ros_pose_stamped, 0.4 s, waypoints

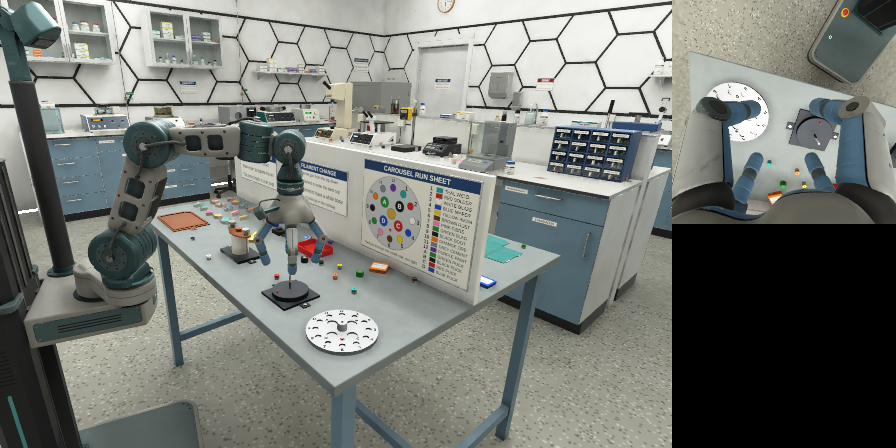R 485 -310 1025, -1 1 -100, 27 96 0, 91, tips 0 -53 157, 57 0 158, 0 57 158, -57 0 158. Base. Camera 217 -1123 1407, 40 85 -33, 91 -42 2
pose: {position: {x: 0.4847, y: -0.3104, z: 1.0248}, orientation: {x: -0.136, y: -0.991, z: -0.003, w: 0.007}}
gripper: {position: 0.0912}
thumb: {thumb_x: 0.0000, thumb_y: -0.0532, thumb_z: 0.1574}
index: {index_x: 0.0570, index_y: 0.0000, index_z: 0.1576}
middle: {middle_x: 0.0000, middle_y: 0.0570, middle_z: 0.1576}
ring: {ring_x: -0.0570, ring_y: 0.0000, ring_z: 0.1576}
base: {forward: 0.0000, left: 0.0000, turn_left: 0.000}

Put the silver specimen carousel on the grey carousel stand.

pose: {position: {x: 0.5619, y: -0.3944, z: 0.9435}, orientation: {x: -0.210, y: -0.978, z: -0.001, w: -0.002}}
gripper: {position: 0.0548}
thumb: {thumb_x: 0.0000, thumb_y: -0.0335, thumb_z: 0.1575}
index: {index_x: 0.0380, index_y: 0.0000, index_z: 0.1577}
middle: {middle_x: 0.0000, middle_y: 0.0380, middle_z: 0.1577}
ring: {ring_x: -0.0379, ring_y: 0.0000, ring_z: 0.1577}
